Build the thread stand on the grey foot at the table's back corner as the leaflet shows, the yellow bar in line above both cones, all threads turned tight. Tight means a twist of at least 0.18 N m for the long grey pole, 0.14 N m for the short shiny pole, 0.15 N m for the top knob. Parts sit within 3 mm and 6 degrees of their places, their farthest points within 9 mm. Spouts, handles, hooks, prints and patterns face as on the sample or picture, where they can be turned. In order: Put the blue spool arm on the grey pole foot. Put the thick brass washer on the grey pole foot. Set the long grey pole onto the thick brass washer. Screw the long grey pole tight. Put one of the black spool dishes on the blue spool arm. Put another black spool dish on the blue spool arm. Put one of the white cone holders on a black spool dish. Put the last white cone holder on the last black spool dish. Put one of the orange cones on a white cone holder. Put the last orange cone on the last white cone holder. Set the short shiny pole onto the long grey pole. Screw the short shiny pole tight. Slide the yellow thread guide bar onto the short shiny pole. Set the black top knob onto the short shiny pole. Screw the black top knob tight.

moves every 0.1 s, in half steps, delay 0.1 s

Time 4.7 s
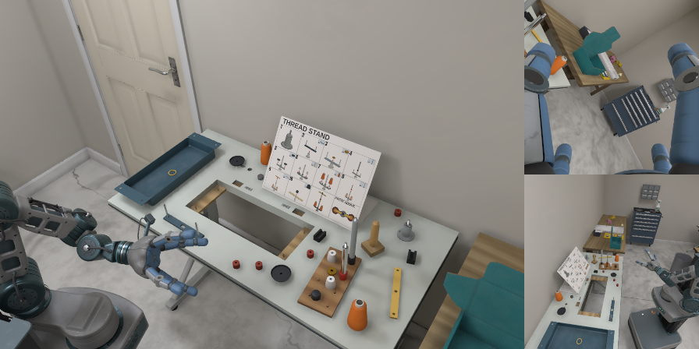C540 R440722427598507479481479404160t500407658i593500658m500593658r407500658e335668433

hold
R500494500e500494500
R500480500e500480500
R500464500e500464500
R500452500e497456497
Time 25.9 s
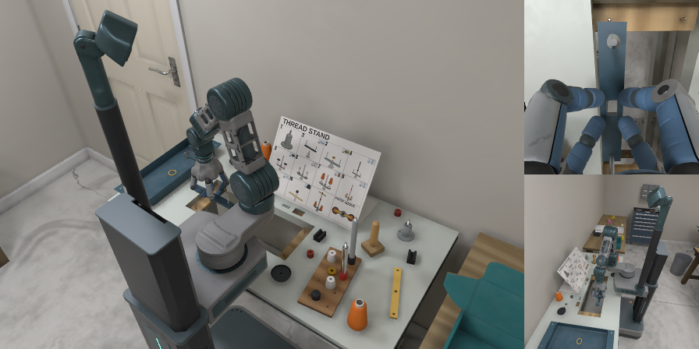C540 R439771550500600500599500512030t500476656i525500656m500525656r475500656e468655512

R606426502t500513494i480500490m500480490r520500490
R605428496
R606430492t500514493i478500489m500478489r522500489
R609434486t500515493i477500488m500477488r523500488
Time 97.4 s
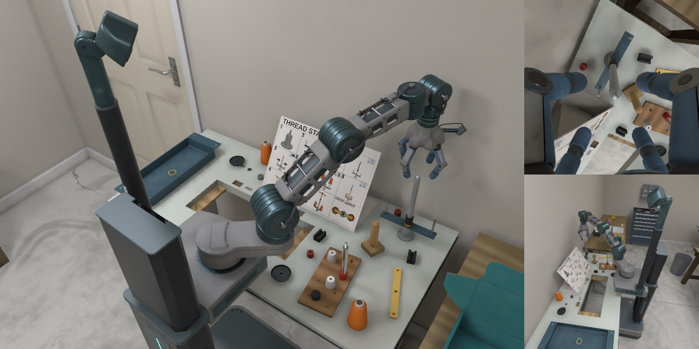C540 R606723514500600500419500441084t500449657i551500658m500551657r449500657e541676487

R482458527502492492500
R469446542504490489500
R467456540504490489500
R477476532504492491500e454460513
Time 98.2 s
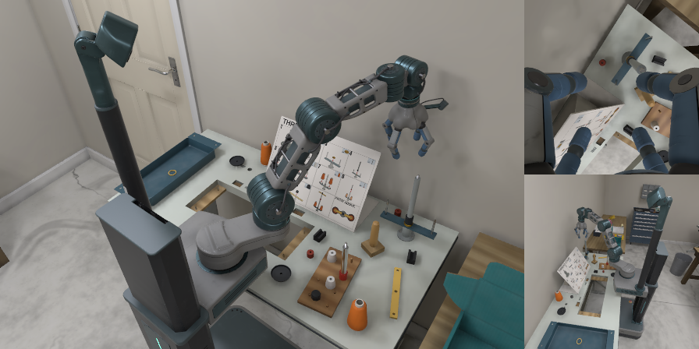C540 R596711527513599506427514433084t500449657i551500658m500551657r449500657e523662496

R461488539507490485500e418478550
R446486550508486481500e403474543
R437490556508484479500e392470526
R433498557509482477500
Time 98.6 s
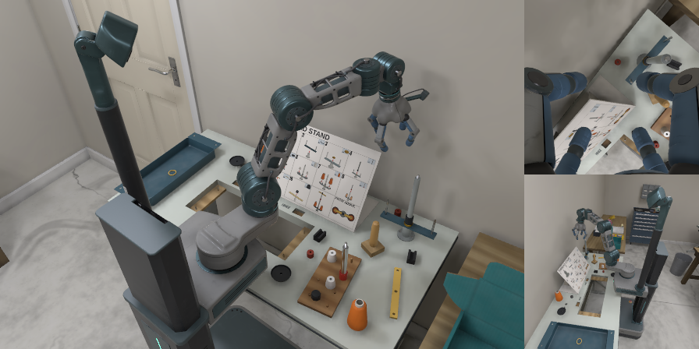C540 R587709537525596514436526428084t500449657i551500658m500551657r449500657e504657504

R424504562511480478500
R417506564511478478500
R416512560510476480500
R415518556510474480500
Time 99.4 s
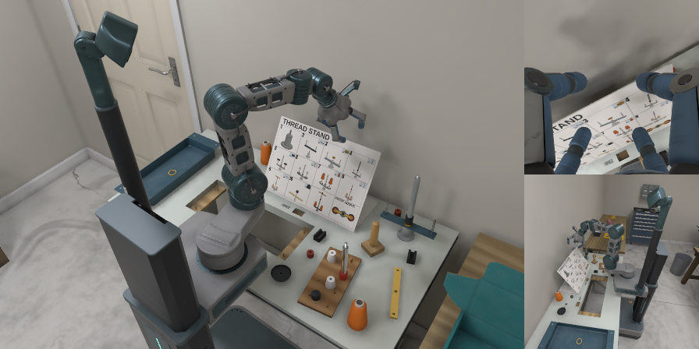C540 R551715562541582539478551417084t500449657i551500658m500551657r449500657e463653500

R405532551504470491500
R406532550501470494500
R406534550497468495500
R406536550495468497500
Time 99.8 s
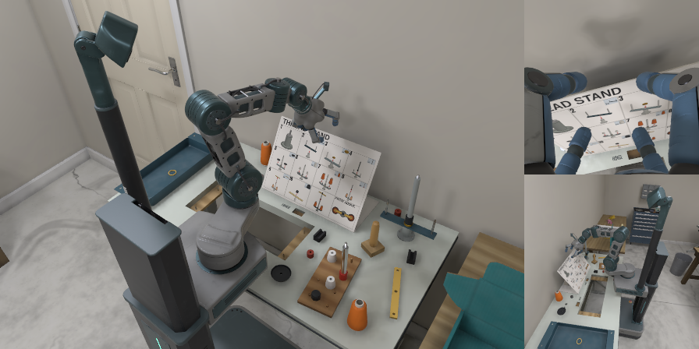C540 R534721572537579548497553415084t500449657i551500658m500551657r449500657e455655497

R406536550494470499500
R406536550491470502500
R408536550487472503500
R410536550485472503500
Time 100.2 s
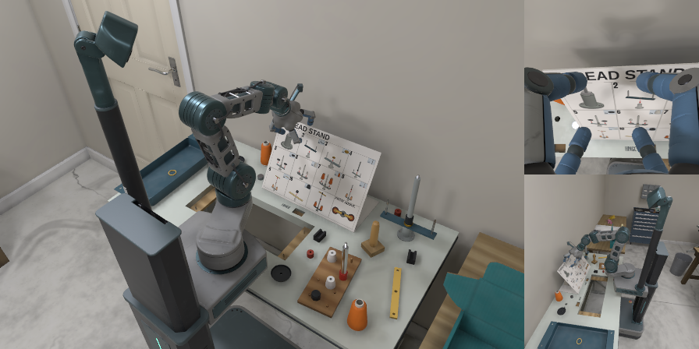C540 R511730584525583550518547413084t500449657i551500658m500551657r449500657e452654497

R412536551485474505500
R414538551482474506500
R417538552480476506500
R417538554478476506500
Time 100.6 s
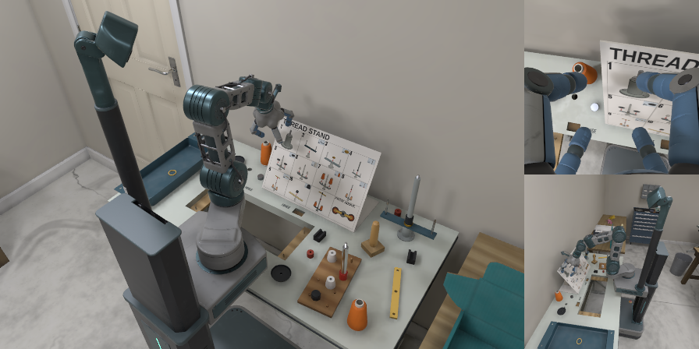C540 R492738595513590542533536413084t500449657i551500658m500551657r449500657e455653507

R419538554478478506500
R421542557478480506500
R424544558476482505500
R428546560474484505500
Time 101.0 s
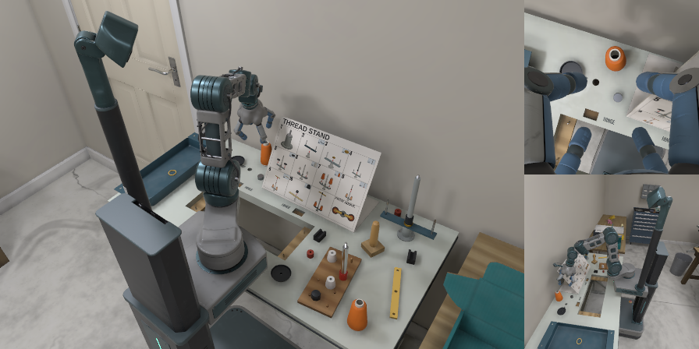C540 R475747606505596527545522414084t500449657i551500658m500551657r449500657e456655525

R430552561475486503500
R434558562477486503500
R439568559479486502500
R445578558481488502500
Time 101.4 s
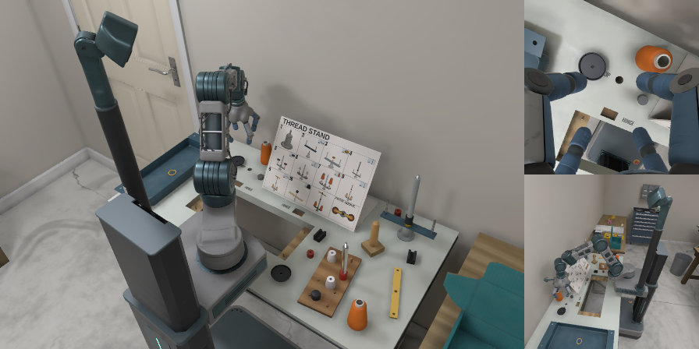C540 R461759619501600509554507416084t500449657i551500658m500551657r449500657e454665547

R455586548485490501500
R470592537490492500500
R485582521
R494564509500500500500
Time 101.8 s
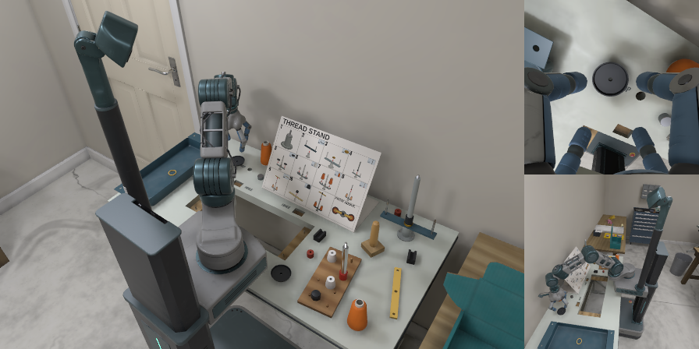C540 R453778627500600500559499419084t500449657i551500658m500551657r449500657e451680562

R500536502
R500514500
hold
hold
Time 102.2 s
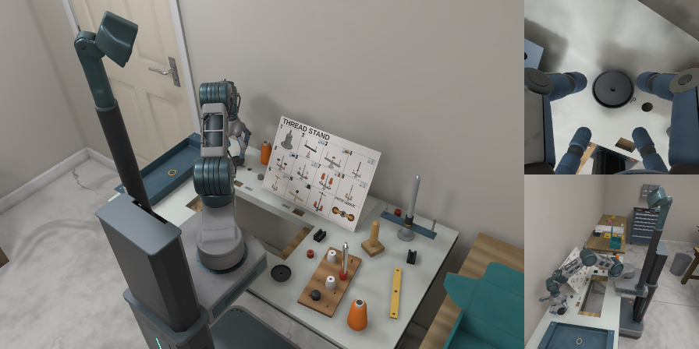C540 R453783627500600500558500419084t500449657i551500658m500551657r449500657e451682564

hold
hold
R504516501
R504534501
R504548501
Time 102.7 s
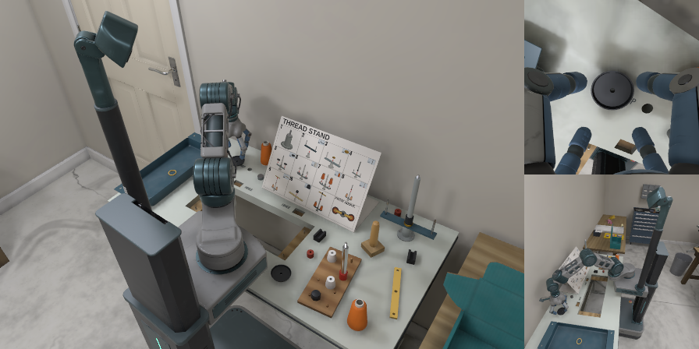C540 R454786627500600500558500419084t500449657i551500658m500551657r449500657e451684565

R502550500
R500546500
R500534500
R500518502
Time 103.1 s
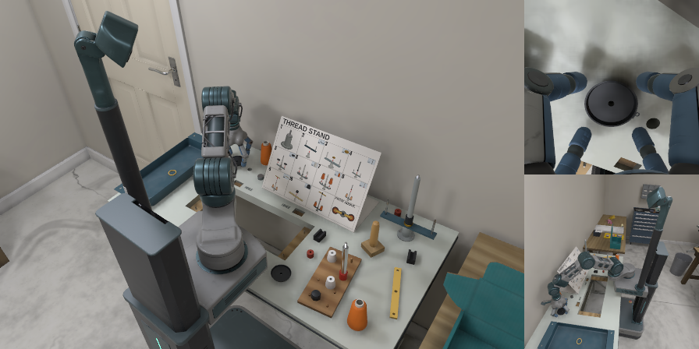C540 R454796627500600500558500419084t500449657i551500658m500551657r449500657e452689568

R500506500
hold
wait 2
Rt500512500i488500500m500488500r512500500
hold
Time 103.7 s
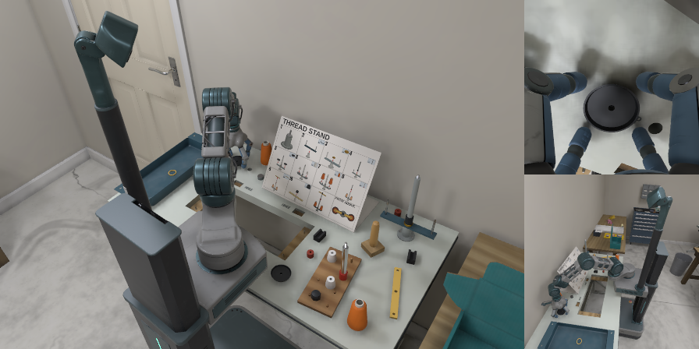C540 R454796627500600500558500419083t500449657i551500658m500551657r449500657e452689568

Rt500512500i488500500m500488500r512500500
Rt500502499i497500499m500497499r503500499
Rt500504499i492500498m500492498r508500498
Rt500508497i486500495m500486495r514500495
Rt500510497i484500495m500484495r515500495
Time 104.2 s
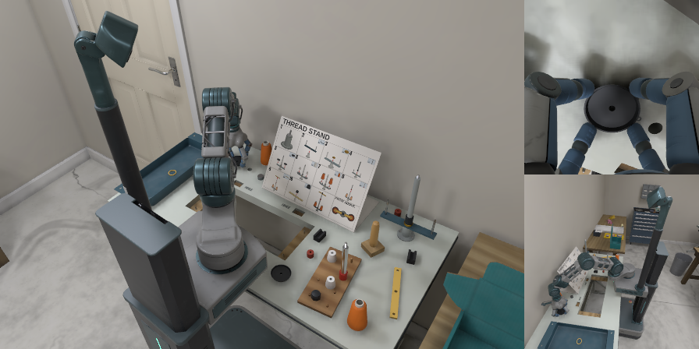C540 R454796627500600500558500419062t500460657i541500657m500541657r460500657e452689568

hold
R500486500r514500496
R502464498
R506434489502500500500
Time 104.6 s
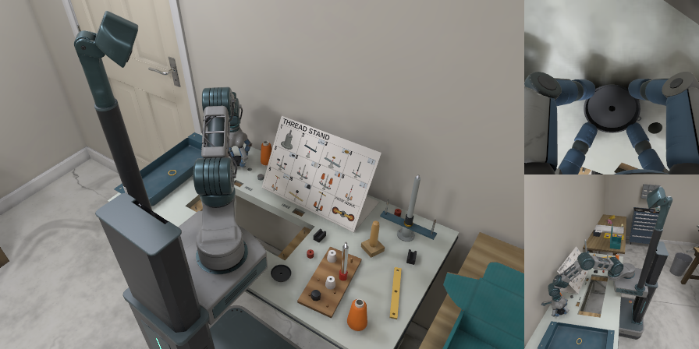C540 R454794627500600500558500419060t500461657i540500657m500540657r460500657e452687567

R513410476506500501500
R522396464510500500500
R533396452515500499500
R543400442517500497500
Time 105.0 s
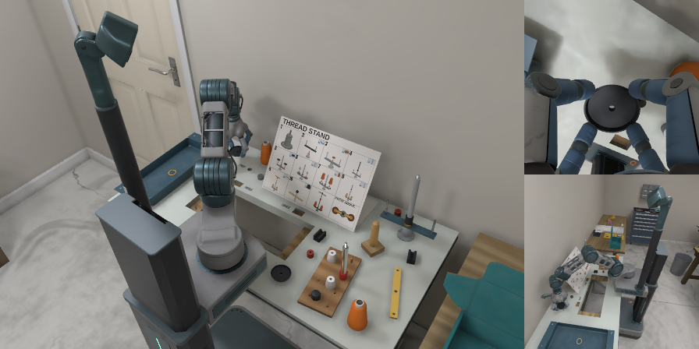C540 R457776622500600507558505419060t500461657i540500657m500540657r460500657e453670553

R552408437517500497500
R559416435517500497500
R565422434517502495500
R570428431515502495500
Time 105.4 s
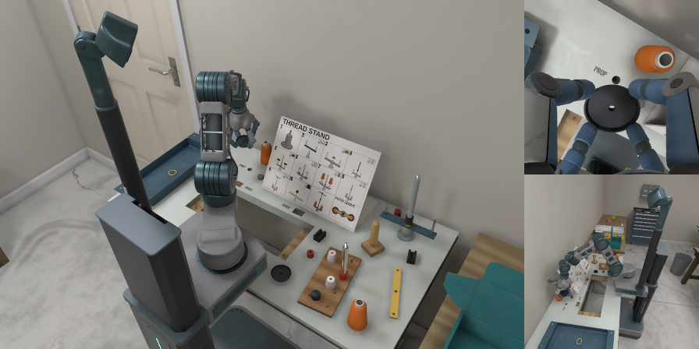C540 R468756609502598521558515420060t500461657i540500657m500540657r460500657e456657530

R574434430516504493500
R578440429514506493500
R583444428514506491500
R587450428513506488500
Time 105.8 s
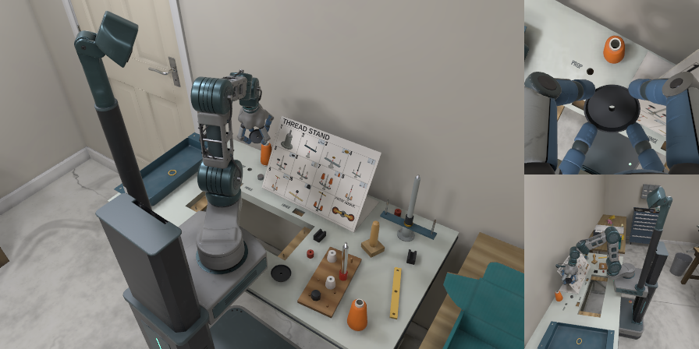C540 R482744596507595531557522421060t500461657i540500657m500540657r460500657e456653514

R589454429511506488500
R590460431509506488500
R592464432507508487500
R595468430505510487500e484512470
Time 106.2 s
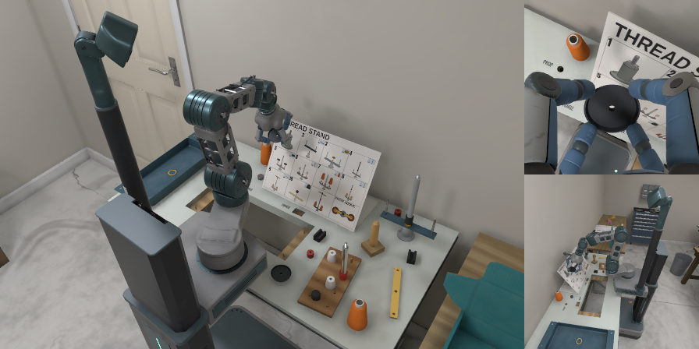C540 R503733580518590540556524421060t500461657i540500657m500540657r460500657e453655495

R595472430503510486500
R596476432503510486500
R600480433501512488500
R602484434498512489500
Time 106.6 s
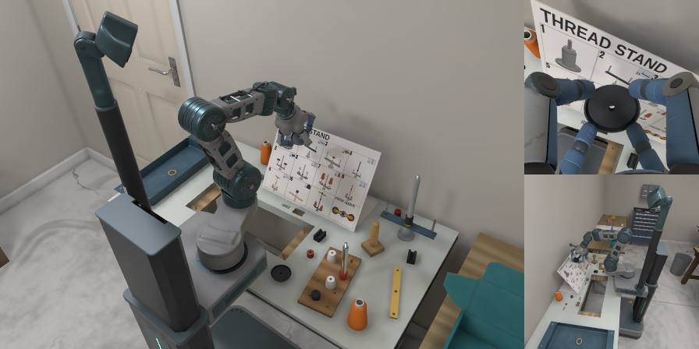C540 R524727565529587541552522417060t500461657i540500657m500540657r460500657e452657492

R602488434496514491500
R603494436493514492500
R603498436493516494500
R605502436492516498500
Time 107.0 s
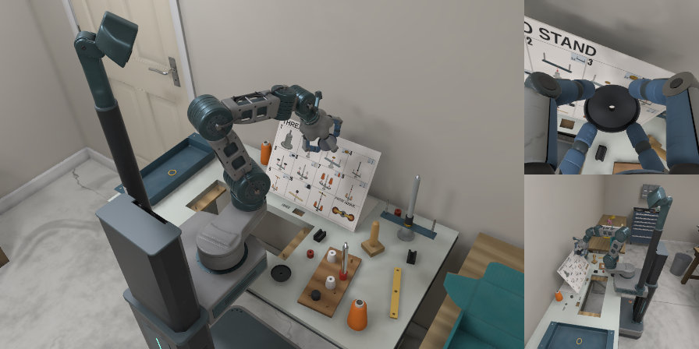C540 R546725551538586535545516412060t500461657i540500657m500540657r460500657e461655494

R605506438492516500500
R605512440491516504500
R602518442490518508500
R598524445489518514500
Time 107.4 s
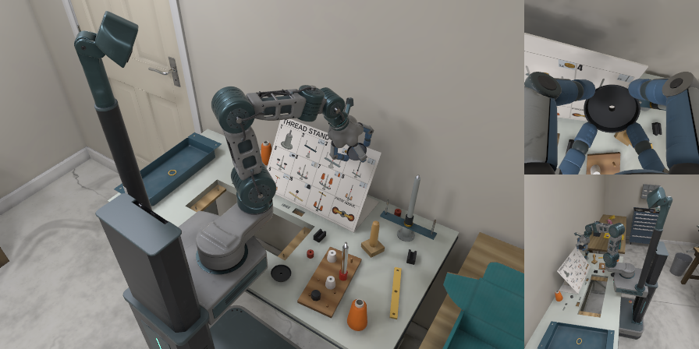C540 R568727538539589525534511407060t500461657i540500657m500540657r460500657e479653498

R594532450490518518500
R585540457489518522500
R575548463488520526500
R556558475489518530500
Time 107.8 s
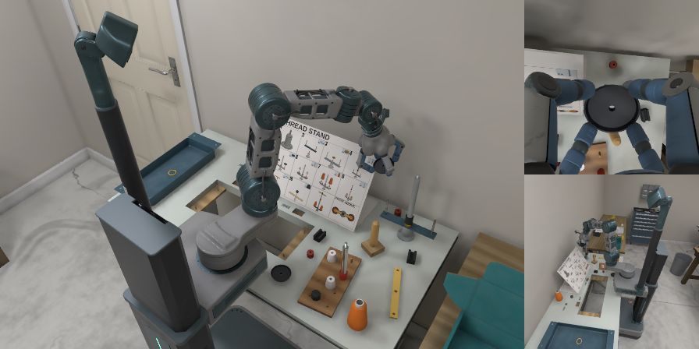C540 R587735527527595512520507402060t500461657i540500657m500540657r460500657e505656500

R536570485489518530500
R515578495490516529500
R494584507491512525500
R486580509492508517500
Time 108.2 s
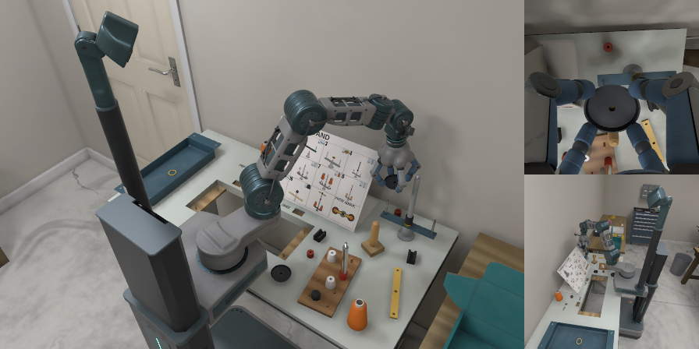C540 R593750524506600503506502400060t500461657i540500657m500540657r460500657e523666504

R488564508496506507500
R493540503
R498516500
hold
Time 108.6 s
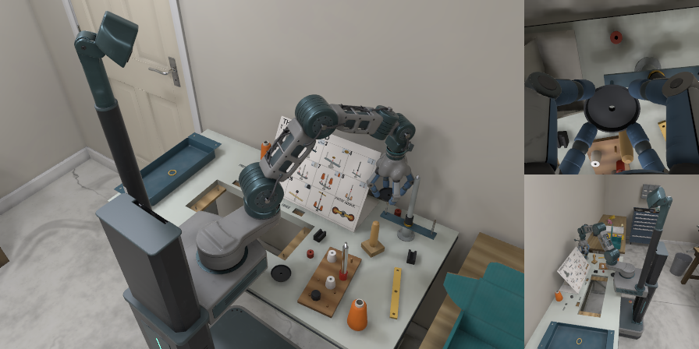C540 R590762525500600500502500400060t500461657i540500657m500540657r460500657e526669506

R500500500
hold
R500502500
R500510500
R502520500
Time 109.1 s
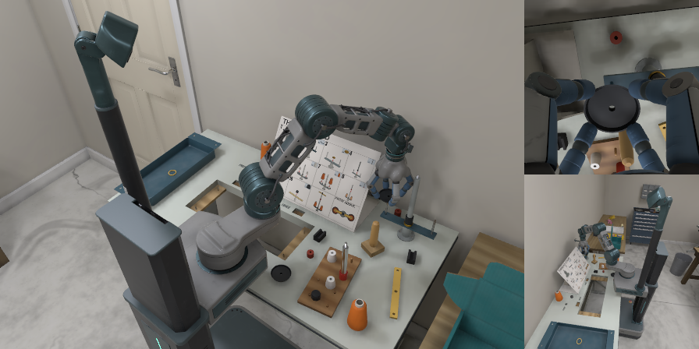C540 R590763525500600500503500400060t500461657i540500657m500540657r460500657e526669506

R502530500
R500536500
R500544500
R500550500
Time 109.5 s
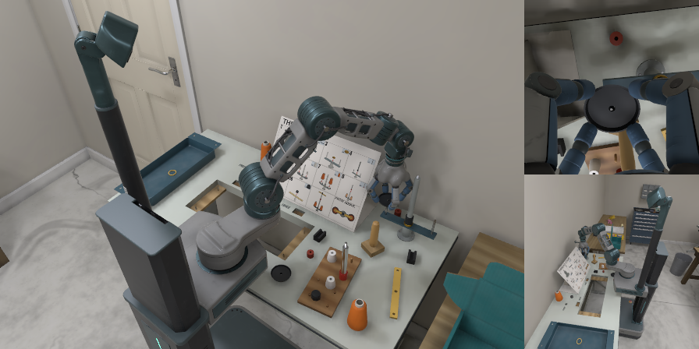C540 R590768525500600500503500400060t500461657i540500657m500540657r460500657e528671507

R500548500
R500542500
R500536500
R500528500
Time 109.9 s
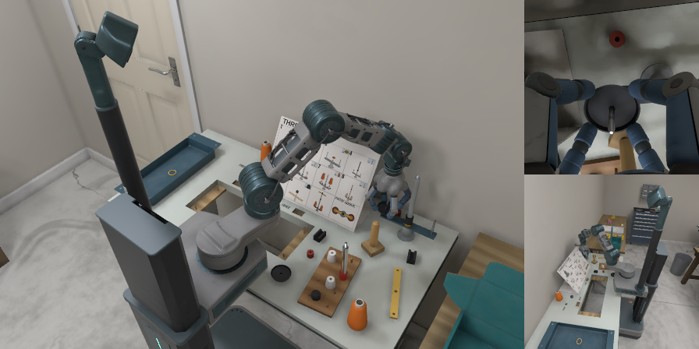C540 R590779525500600500503500400060t500461657i540500657m500540657r460500657e532675508

R500516500
hold
hold
Rt500506498i489500497m500489497r511500497
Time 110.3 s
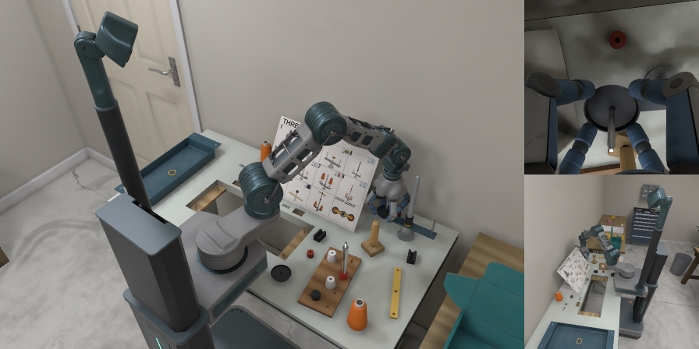C540 R590782525500600500503500400061t500460656i540500657m500541657r460500657e533676508

R500498500t500502499i496500499m500496499r504500499
Rt500499500i501500500m500501500r499500500
R500494500t500497500i503500500m500503500r497500500
R500476500t500495500i505500500m500505500r495500500
R500452500t500489500i511500500m500510500r489500500
R500426500t500491501i508500500m500508500r491500500
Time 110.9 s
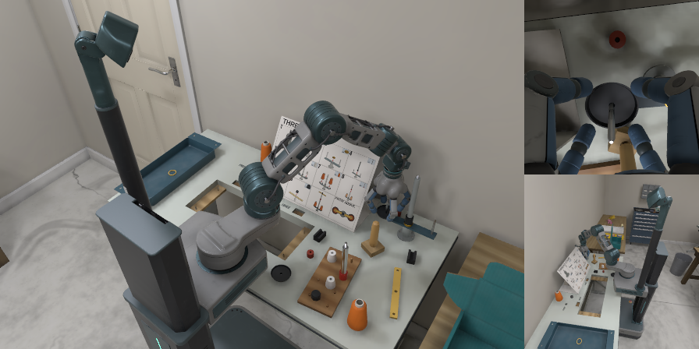C540 R590777525501600500503500400073t500454657i546500657m500546657r454500657e531674508

R500408500
R500398500
R498398500
R500406500
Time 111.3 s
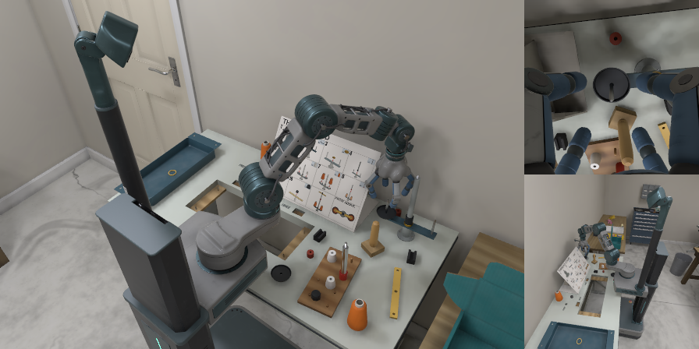C540 R590756525501600500503500400084t500448658i551500657m500551657r449500657e524667506

R498418500
R485444493
R468470485
R442492475
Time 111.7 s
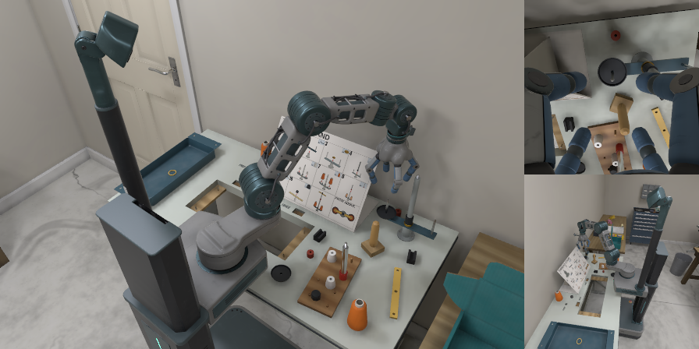C540 R588744524501600500503500400084t500448658i551500657m500551657r449500657e521664504

R423504467
R427508470
R447504479
R474502488
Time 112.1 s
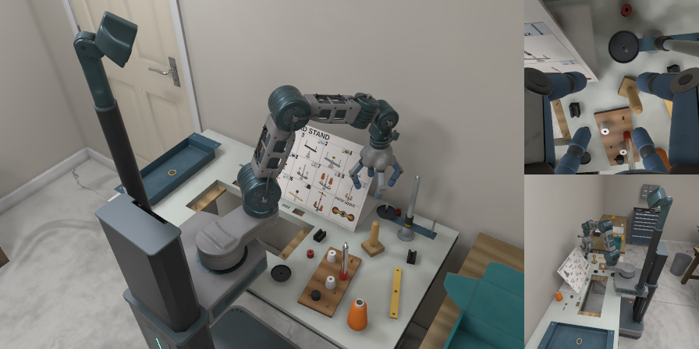C540 R573745518501600501503501400084t500448658i551500657m500551657r449500657e506657501

R491502496
hold
hold
hold
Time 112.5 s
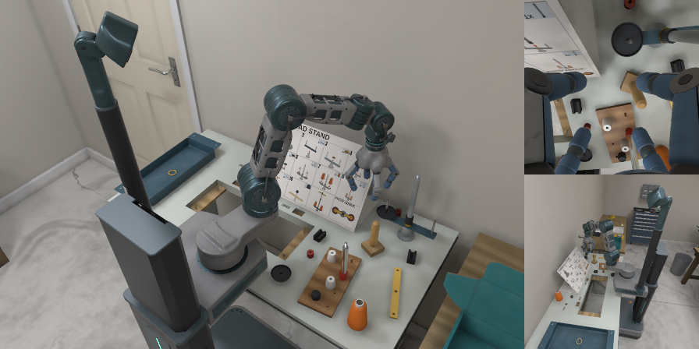C540 R572745518500600500503500400084t500448658i551500657m500551657r449500657e505657501

B496500500
B485500500
B470500499
B457500499
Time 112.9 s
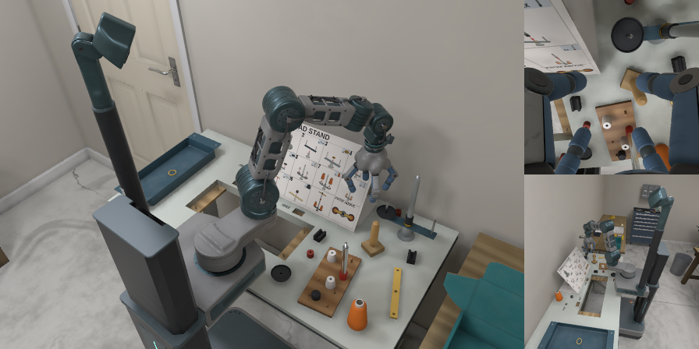C540 R568745513500600500502500400084t500448658i551500657m500551657r449500657e501657496

B449500499
B447500500
B450500500
B459500499
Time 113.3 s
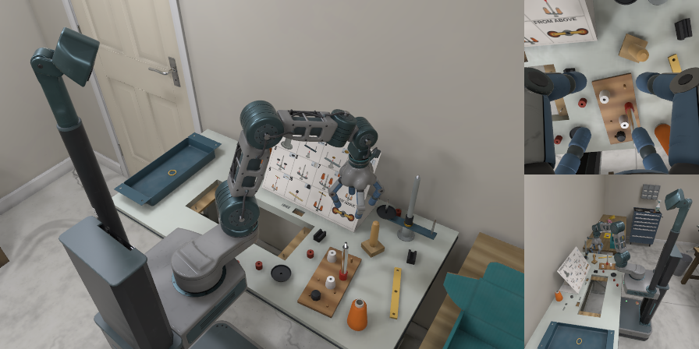C540 R555745497500600500502500400084t500448658i551500657m500551657r449500657e490657482

B472500499
B488500500
hold
hold
